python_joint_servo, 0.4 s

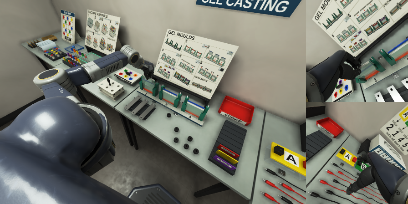R joints 80 66 -63 111 62 -87 17, 452 -359 203, 0 0 -100, 100 0 0, 96, tips 15 -12 123, 21 106 124, 4 106 125, -13 107 122, -28 104 102. L joints 73 83 -89 80 73 -51 8, 572 446 143, 6 9 -99, -100 2 -6, 0, tips 15 -41 124, 24 -53 125, 6 -53 125, -10 -42 56, -22 -42 51. Torso joints 558. Base. Head 37 49. Camera 95 47 616, 52 40 -75, 60 -80 0
right.servo_j([1.402, 1.150, -1.103, 1.940, 1.078, -1.518, 0.299])
right.gripper.move(0.096)
right.move_thumb(0.015, -0.012, 0.123)
right.move_index(0.021, 0.106, 0.124)
right.move_middle(0.004, 0.106, 0.125)
right.move_ring(-0.013, 0.107, 0.122)
right.move_little(-0.028, 0.104, 0.102)
left.servo_j([1.271, 1.450, -1.548, 1.396, 1.266, -0.883, 0.145])
left.gripper.move(0.000)
left.move_thumb(0.015, -0.041, 0.124)
left.move_index(0.024, -0.053, 0.125)
left.move_middle(0.006, -0.053, 0.125)
left.move_ring(-0.010, -0.042, 0.056)
left.move_little(-0.022, -0.042, 0.051)
torso.move(0.558)
base.move(0.000, 0.000, 0.000)
head.move(0.647, 0.850)

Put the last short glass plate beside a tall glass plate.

left.servo_j([1.278, 1.421, -1.524, 1.359, 1.337, -0.880, 0.072])
left.move_thumb(0.016, -0.054, 0.119)
left.move_index(0.023, -0.048, 0.123)
left.move_middle(0.005, -0.046, 0.122)
left.move_ring(-0.011, -0.042, 0.057)
left.move_little(-0.021, -0.041, 0.052)
